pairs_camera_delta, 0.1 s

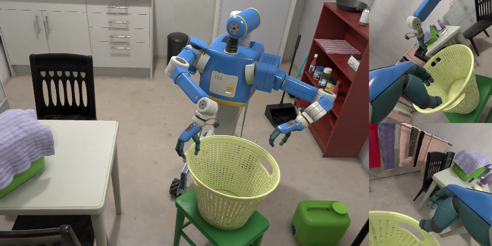R 23 136 1459, 9 91 40, -94 21 -27, 41, tips 15 19 124, 21 75 125, 4 75 126. L 433 94 1558, -28 81 52, 90 3 43, 41, tips 15 -19 124, 21 -75 125, 4 -75 125. Base. Camera 1844, 5 -80 -60

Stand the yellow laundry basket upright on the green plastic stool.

R: position x=+0 y=-1 z=-1 rotation rx=+0.1 ry=+0.0 rz=+0.0 grip=+1 thumb thumb_x=+0 thumb_y=+0 thumb_z=+0 index index_x=-1 index_y=+0 index_z=+0 middle middle_x=+0 middle_y=+0 middle_z=+0 | L: position x=+0 y=-1 z=-1 rotation rx=+0.1 ry=+0.0 rz=+0.0 thumb thumb_x=+0 thumb_y=+1 thumb_z=+0 index index_x=+0 index_y=+0 index_z=+0 middle middle_x=+0 middle_y=+0 middle_z=+0 | base forward=+0 left=+0 turn_left=+0.0
